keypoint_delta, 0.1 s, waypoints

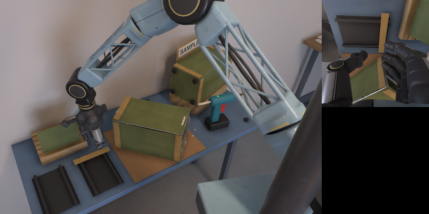R -234 843 780, 3 100 5, -51 -3 86, 39, tips 0 -32 176, 30 30 178, 0 30 178, -30 29 178. Base. Camera 986, 2 65 76, 100 -3 0

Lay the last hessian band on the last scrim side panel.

R469568519496500487491502495t500500500i500500500m500500500r500500500 B499500500
